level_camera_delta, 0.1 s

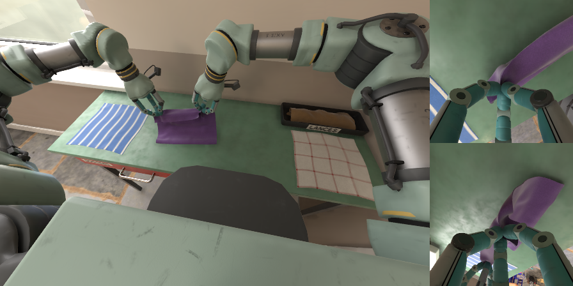R -46 374 410, -30 94 16, -24 9 -97, 0, tips 0 -6 147, 9 5 146, -6 2 147. L -224 399 413, 24 97 -4, 97 -24 -8, 0, tips 0 8 147, 9 -4 146, -5 1 144. Base. Head 10 56. Camera 1244, 0 83 56, 100 0 0

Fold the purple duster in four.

R507525531503501503543t500530478i465480467m536481463 L505521526501500500541t500468476i465519468m532515470 B500500500
